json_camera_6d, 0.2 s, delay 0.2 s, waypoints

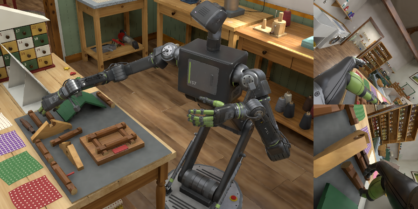R -553 36 1771, -36 38 85, -81 32 -49, 39, tips 15 20 124, 24 74 126, 7 74 125, -10 40 66, -21 39 60. L 147 4 1267, -91 -25 33, 42 -45 79, 96, tips 15 12 123, 21 -106 124, 4 -106 125, -13 -107 122, -28 -104 102. Base. Camera 1049, 0 -84 -54
{"right": {"position": [-0.553, 0.036, 1.771], "rotation": [0.453, 0.870, -0.191, -0.813, 0.316, -0.488], "gripper": 0.039, "thumb": [0.015, 0.020, 0.124], "index": [0.024, 0.074, 0.126], "middle": [0.007, 0.074, 0.125], "ring": [-0.010, 0.040, 0.066], "little": [-0.021, 0.039, 0.060]}, "left": {"position": [0.147, 0.004, 1.267], "rotation": [0.049, -0.856, -0.514, 0.416, -0.450, 0.790], "gripper": 0.096, "thumb": [0.015, 0.012, 0.123], "index": [0.021, -0.106, 0.124], "middle": [0.004, -0.106, 0.125], "ring": [-0.013, -0.107, 0.122], "little": [-0.028, -0.104, 0.102]}, "base": [0.000, 0.000, 0.000]}

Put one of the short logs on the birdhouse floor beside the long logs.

{"right": {"position": [-0.554, 0.060, 1.785], "rotation": [0.453, 0.872, -0.186, -0.812, 0.318, -0.489], "gripper": 0.039, "thumb": [0.015, 0.020, 0.124], "index": [0.024, 0.074, 0.126], "middle": [0.007, 0.074, 0.125], "ring": [-0.010, 0.040, 0.066], "little": [-0.021, 0.039, 0.060]}, "left": {"position": [0.148, 0.004, 1.267], "rotation": [0.050, -0.856, -0.514, 0.416, -0.450, 0.790], "gripper": 0.096, "thumb": [0.015, 0.012, 0.123], "index": [0.021, -0.106, 0.124], "middle": [0.004, -0.106, 0.125], "ring": [-0.013, -0.107, 0.122], "little": [-0.028, -0.104, 0.102]}, "base": [0.000, 0.000, 0.000]}
